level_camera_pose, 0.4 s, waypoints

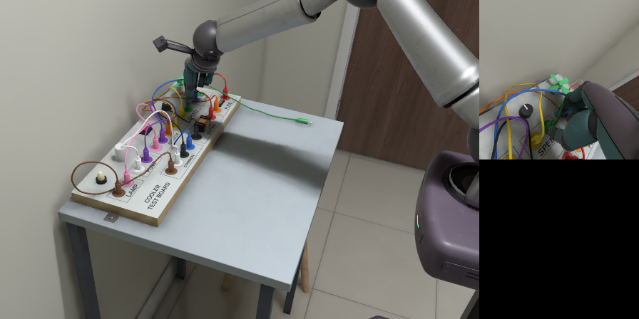R -84 650 1087, -14 99 -2, -10 0 99, 7, tips 15 31 124, 16 62 125, 6 43 72, -10 41 63, -21 39 58. Base. Camera 1534, 4 61 79, 100 -7 0
R479663522486599498490500599007t500500500i500500500m500500500r500500500l500500500 B500500500

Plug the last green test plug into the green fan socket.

R479660522486599498490500599008t500499500i500502500m500501501r500500503l500500501
